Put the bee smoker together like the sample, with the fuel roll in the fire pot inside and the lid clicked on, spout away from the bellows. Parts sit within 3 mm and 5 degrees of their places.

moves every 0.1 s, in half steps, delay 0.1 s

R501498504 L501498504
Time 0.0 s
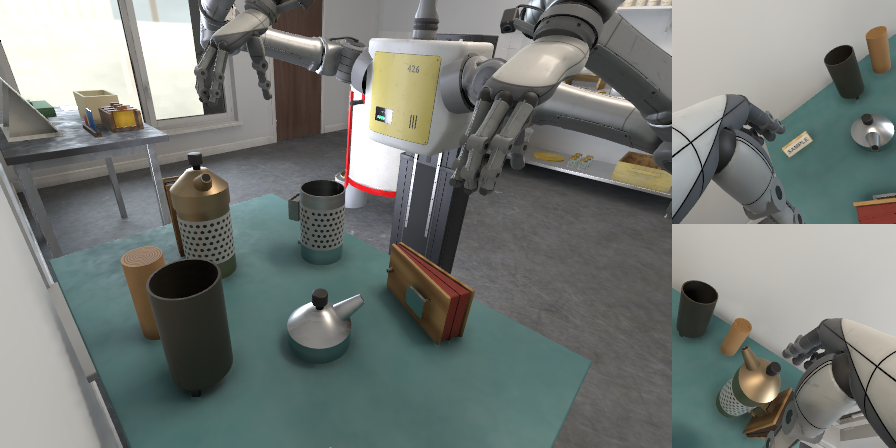C528 R458526424500600500426500433104t509490633i525612635m507613635r489613631e427498509 L551533353500600500574500567104t509510633i525388635m507387635r489387631e644530382

R514508503e503492497 L503514503503502503500t501496501i500504501m500504500r500504500
R534524504e507478495 L507540502507502506500t501493501i500507501m500507500r500507500
R556540507e512474487 L515564499516506513500t502491500i500509500m500510500r500510500
R571554507e517488472 L518578497528512524500t502490500i500510500m500510500r500510500
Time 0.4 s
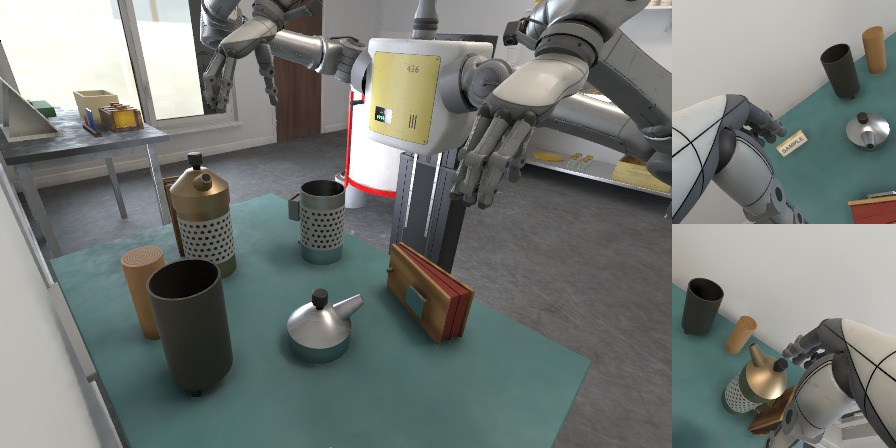C528 R462530424500600500426500433104t509490633i525612635m507613635r489613631e427496508 L552539353497600504575500566095t510504634i525394636m506393635r489392631e645535383

R582562507e520514456 L518584497537516531500t502490500i500510500m500511500r500511500
R584566507e526510450 L516582498543516533500t500495500i500502500m500502500r500506500
R582570507e531502447 L513580499546516532500t501481500i500509500m500506500r500504500
R580572508 L511580500546518530500t500499500i500500499m500502500
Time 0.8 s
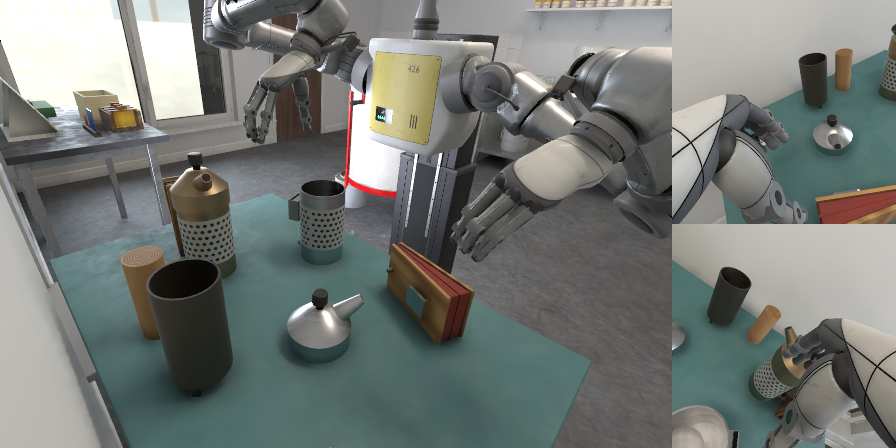C528 R480544425500600500426500433104t509490633i525612635m507613635r489613631e432495500 L555557353477591534582500557075t511494634i525403636m506402635r489404631e647558392

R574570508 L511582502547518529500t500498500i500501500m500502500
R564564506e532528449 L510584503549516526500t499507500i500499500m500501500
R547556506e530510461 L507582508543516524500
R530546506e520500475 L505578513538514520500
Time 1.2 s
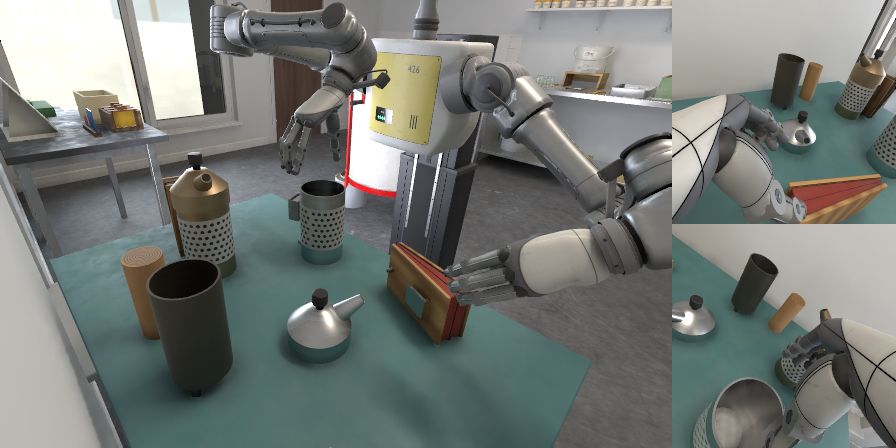C528 R495559426500600500426500433104t509490633i525612635m507613635r489613631e439499489 L556575355466566567589500545069t512491634i525406636m506406635r489405631e642573399

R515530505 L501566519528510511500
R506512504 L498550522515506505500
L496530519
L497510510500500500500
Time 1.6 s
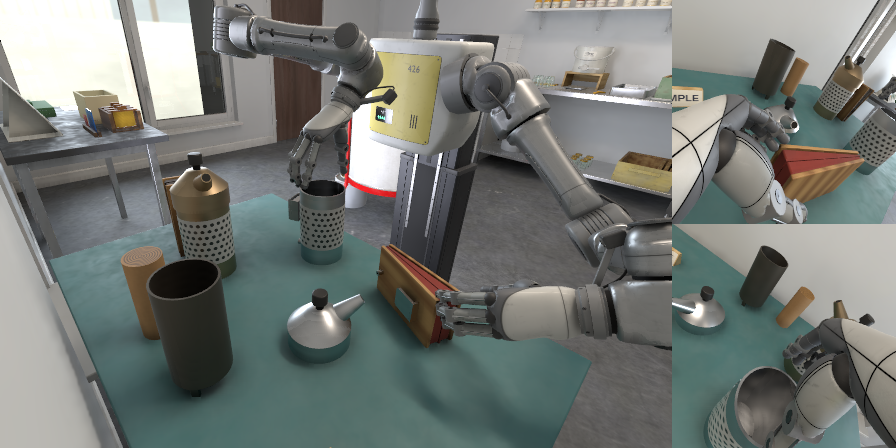C528 R498565426500600500426500433104t509490633i525612635m507613635r489613631e442500485 L557588359466550580592500539070t512492634i525406636m506406635r489405631e637581402

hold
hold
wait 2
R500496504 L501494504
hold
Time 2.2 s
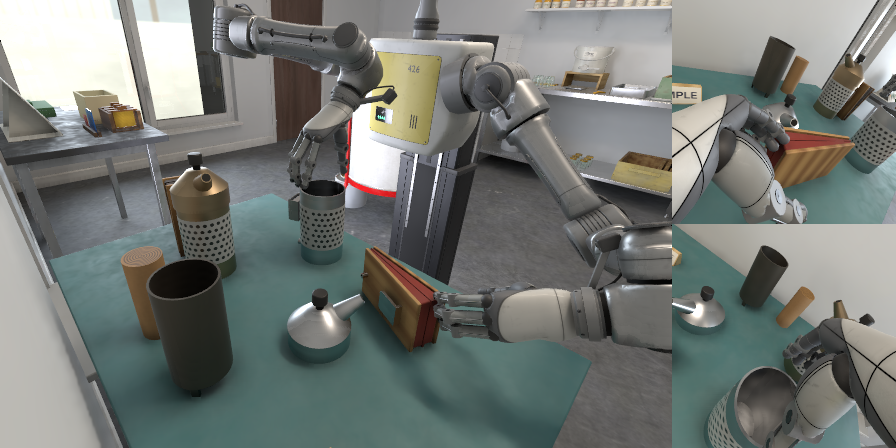C528 R498565426500600500426500433104t509490633i525612635m507613635r489613631e442500485 L556588359466550580592500539070t512492634i525406636m506406635r489405631e637582403

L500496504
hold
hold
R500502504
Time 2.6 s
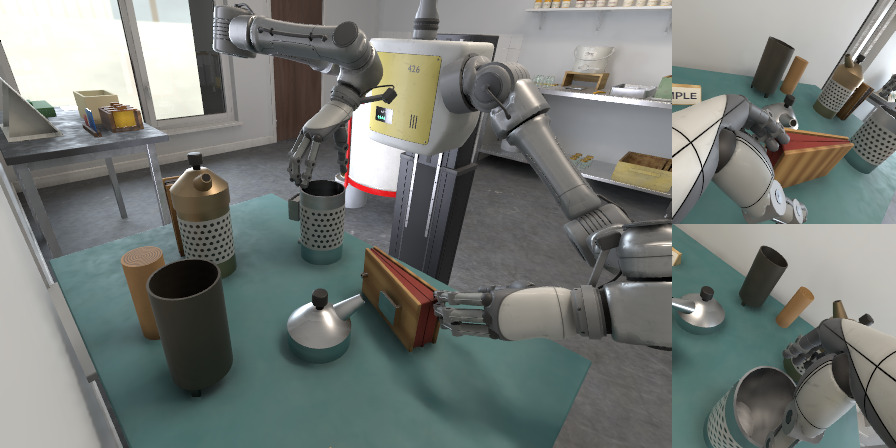C528 R498564426500600500426500433104t509490633i525612635m507613635r489613631e442500485 L556588359466550580592500539070t512492634i525406636m506406635r489405631e638582403

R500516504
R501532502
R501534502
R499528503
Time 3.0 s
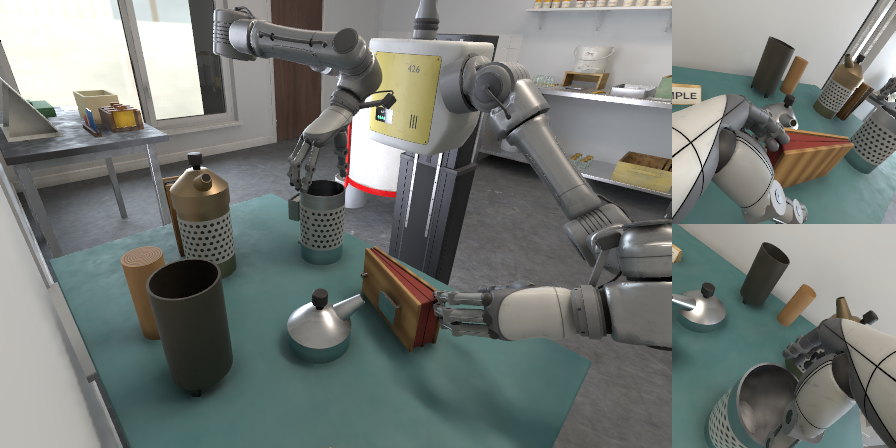C528 R498568426500600500426500433104t509490633i525612635m507613635r489613631e442502484 L556588359466550580592500539070t512492634i525406636m506406635r489405631e638582403

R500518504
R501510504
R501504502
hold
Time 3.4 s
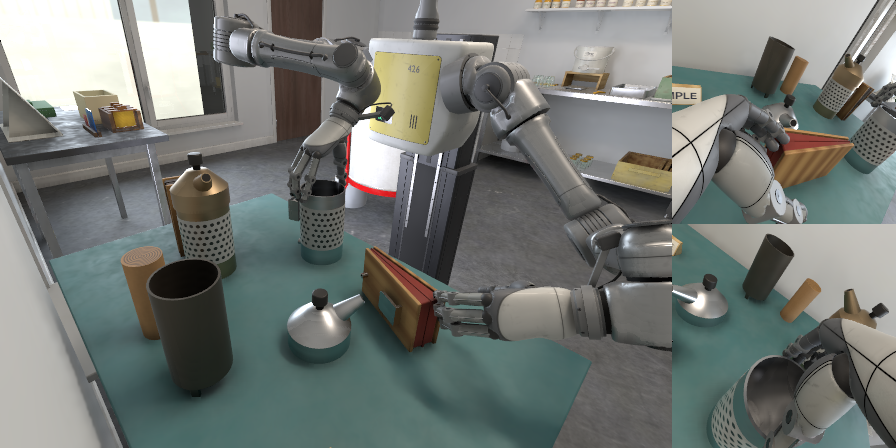C528 R498573426500600500426500433104t509490633i525612635m507613635r489613631e442505484 L556588359466550580592500539070t512492634i525406636m506406635r489405631e638582403

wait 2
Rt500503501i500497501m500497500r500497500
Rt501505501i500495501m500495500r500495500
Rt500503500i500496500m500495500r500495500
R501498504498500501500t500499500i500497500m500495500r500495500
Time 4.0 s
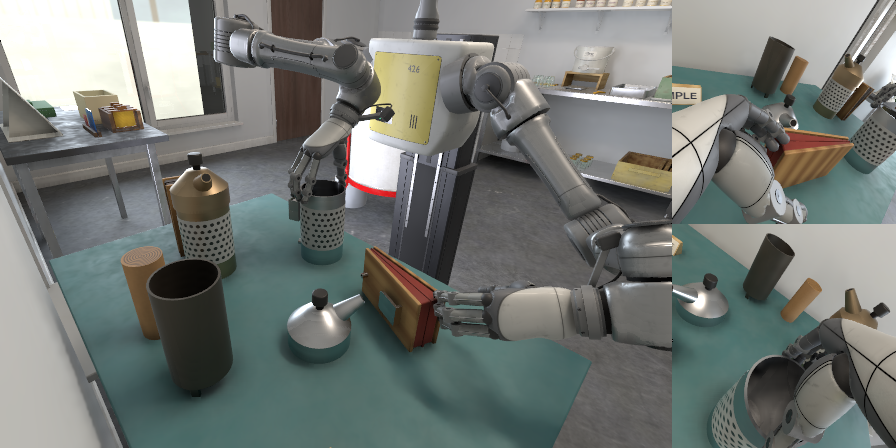C528 R498573426500600500426500433100t509492634i525608636m506609635r489609631e442505484 L556588359466550580592500539070t512492634i525406636m506406635r489405631e638582403

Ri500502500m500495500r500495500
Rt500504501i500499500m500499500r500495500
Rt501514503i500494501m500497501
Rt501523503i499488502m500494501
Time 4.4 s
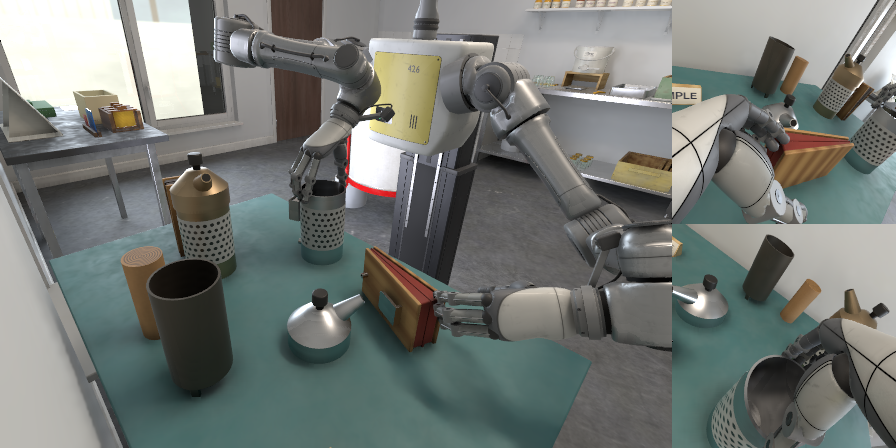C528 R498573426500600500426500433101t509491633i525608636m507607635r489604631e442505484 L556588359466550580592500539070t512492634i525406636m506406635r489405631e638582403

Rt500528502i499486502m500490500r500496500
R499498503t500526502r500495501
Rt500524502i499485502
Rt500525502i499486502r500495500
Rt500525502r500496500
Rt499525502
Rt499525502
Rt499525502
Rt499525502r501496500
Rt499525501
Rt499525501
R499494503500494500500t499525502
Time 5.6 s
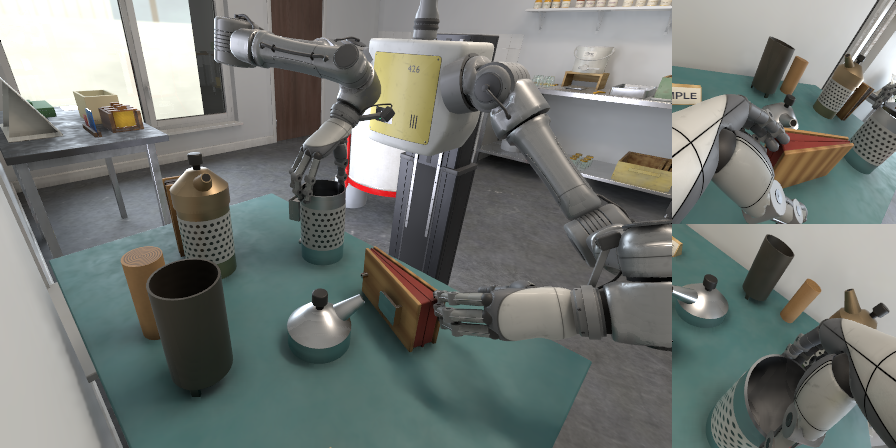C528 R498573426500600500426500433095t510495634i525605636m507607635r489602631e442505484 L556588359466550580592500539070t512492634i525406636m506406635r489405631e638582403

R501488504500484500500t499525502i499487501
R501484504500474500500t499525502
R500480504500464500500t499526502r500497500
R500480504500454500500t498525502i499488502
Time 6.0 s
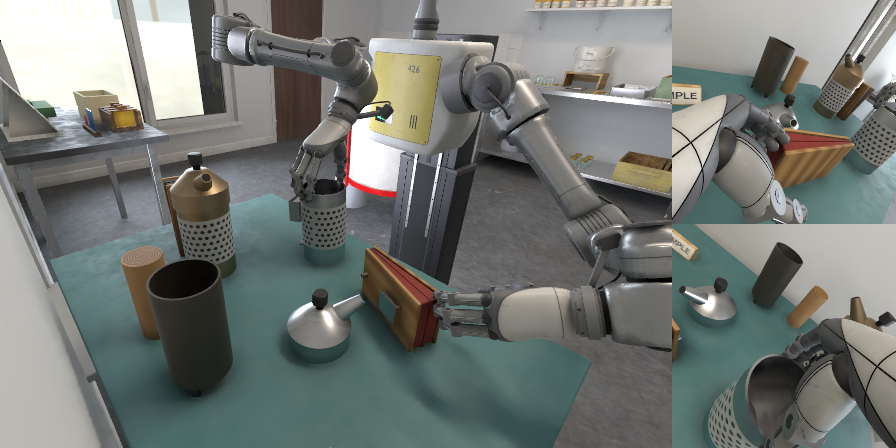C528 R498572426500600500434500425095t509495634i525605636m507607635r489602631e440503486 L556588359466550580592500539070t512492634i525406636m506406635r489405631e638582403

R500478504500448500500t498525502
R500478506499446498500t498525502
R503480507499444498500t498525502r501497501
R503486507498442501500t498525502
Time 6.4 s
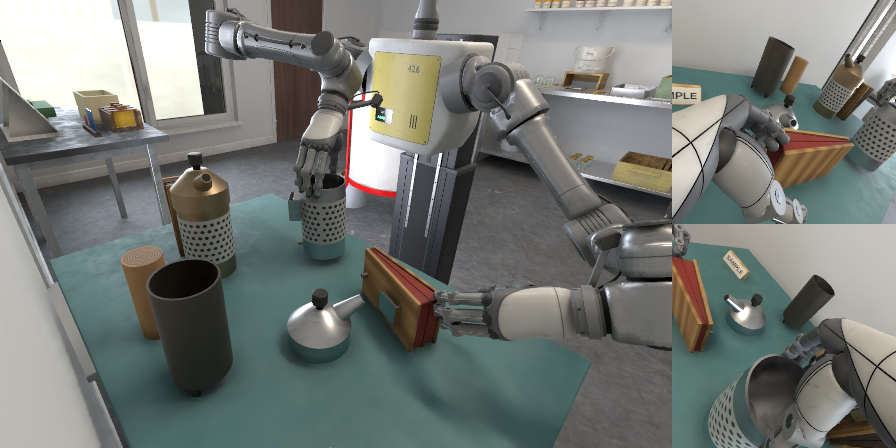C528 R498568426500600500466500406095t510495634i525605636m507607635r488602631e433501496 L556588359466550580592500539070t512492634i525406636m506406635r489405631e638582403

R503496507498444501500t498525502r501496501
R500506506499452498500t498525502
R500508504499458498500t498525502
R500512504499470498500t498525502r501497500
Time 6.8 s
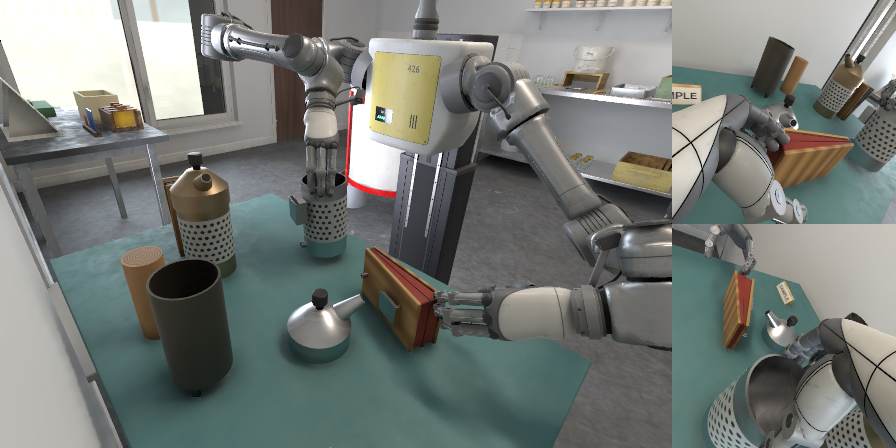C528 R499568427500600500506500400095t510495634i525605636m507607635r489602632e428503505 L556588359466550580592500539070t512492634i525406636m506406635r489405631e638582403

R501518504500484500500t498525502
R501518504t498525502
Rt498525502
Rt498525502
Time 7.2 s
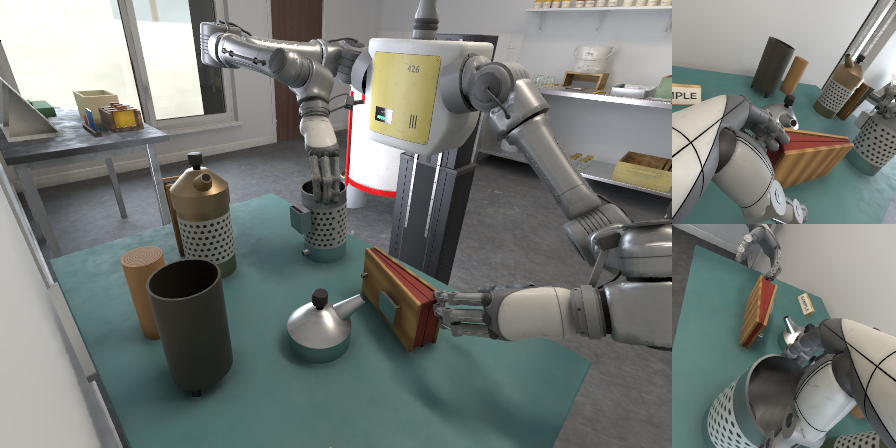C528 R499573427500600500521500402095t510495634i526605636m507607635r489602632e426507507 L556588359466550580592500539070t512492634i525406636m506406635r489405631e638582403

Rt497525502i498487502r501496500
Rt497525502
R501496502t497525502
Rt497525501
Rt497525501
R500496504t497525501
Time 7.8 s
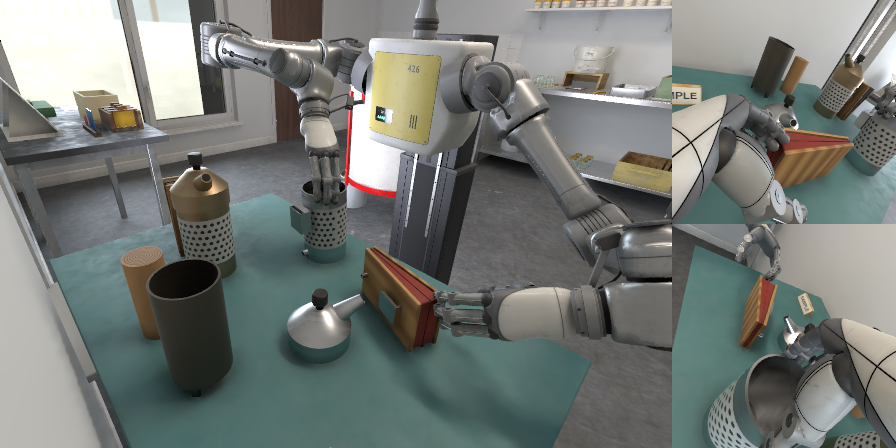C528 R499573427500600500521500402095t510495634i525605636m507607635r489602631e426507507 L556588359466550580592500539070t512492634i525406636m506406635r489405631e637582403

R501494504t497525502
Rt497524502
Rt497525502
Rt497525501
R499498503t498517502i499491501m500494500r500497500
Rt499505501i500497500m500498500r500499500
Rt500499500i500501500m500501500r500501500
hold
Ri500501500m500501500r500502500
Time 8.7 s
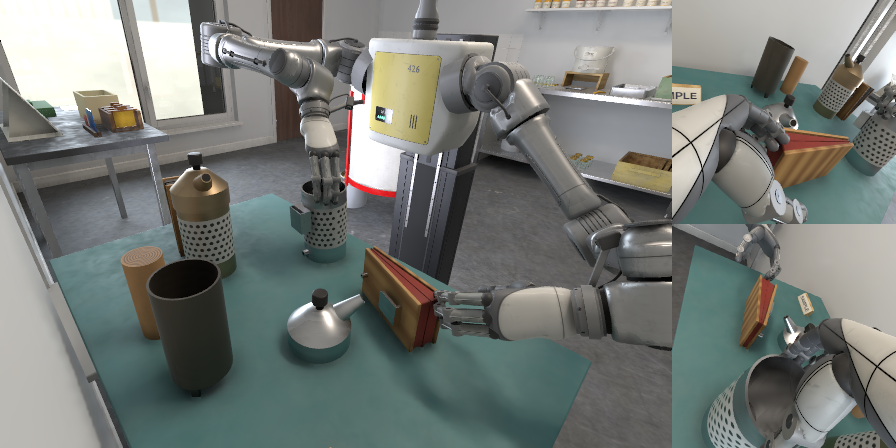C528 R499572428500600500521500402098t509493633i526606636m507608635r489603631e426507507 L556588359466550580592500539070t512492634i525406636m506406635r489405631e638582403

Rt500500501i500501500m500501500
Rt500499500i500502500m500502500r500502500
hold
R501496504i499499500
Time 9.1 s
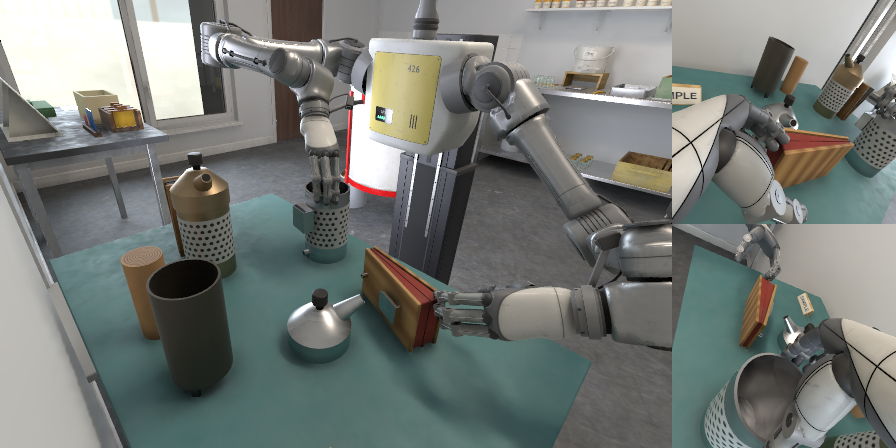C528 R499572428500600500521500402103t509491633i526609636m507609635r489605631e426507507 L556588359466550580592500539070t512492634i525406636m506406635r489405631e638582403

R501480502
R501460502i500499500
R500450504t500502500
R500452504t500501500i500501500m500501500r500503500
